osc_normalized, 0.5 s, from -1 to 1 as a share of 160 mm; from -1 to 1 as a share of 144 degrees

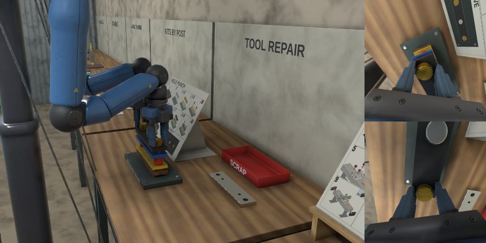R 313 -127 148, 0 0 -100, 95 33 0, 40. L 315 62 149, 0 0 -100, 82 -57 0, 40. Base. Camera -29 -1218 569, 35 89 -29, 93 -37 0

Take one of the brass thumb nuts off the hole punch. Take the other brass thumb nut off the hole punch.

[-0.008, 0.003, -0.002, -0.003, -0.002, -0.172, 0.14, 0.001, 0.000, -0.007, 0.000, 0.000, -0.171, 0.14, 0.000, 0.000, 0.000]
